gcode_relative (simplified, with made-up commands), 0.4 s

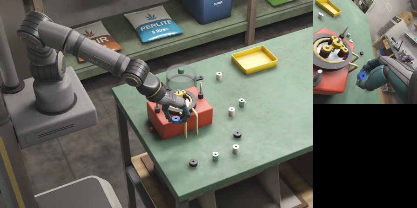R 346 -379 103, 0 0 -100, 89 -46 0, 19, tips 13 24 104, 20 56 105, 5 56 105. Base. Camera -146 -1448 1173, 29 70 -65, 91 -41 -5

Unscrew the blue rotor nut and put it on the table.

G91 G1 X-16.1 Y-24.6 Z-61.0 A-0.1 B-0.5 C-1.8 S4.3
